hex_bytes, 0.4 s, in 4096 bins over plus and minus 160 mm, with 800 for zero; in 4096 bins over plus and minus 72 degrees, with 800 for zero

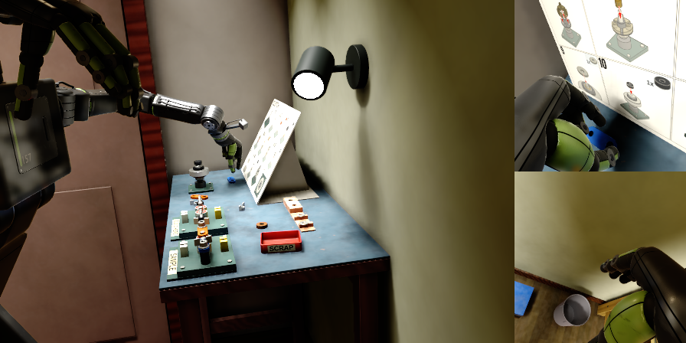R -189 43 473, -1 100 0, 100 1 -7, 96, tips 15 -12 123, 21 106 124, 4 106 125, -13 107 122, -28 104 102. L -108 402 1570, 0 100 0, -38 0 -92, 15, tips 15 -26 124, 15 -68 125, 6 -44 74, -10 -40 66, -22 -39 59. Base. Camera 459, -2 26 97, 100 8 0

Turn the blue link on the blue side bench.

7FF8008008008008000008008008008008008008008008008008008008008008006A27268AD8038064DFD8E800800800800800800800800800800800800800800800800800800
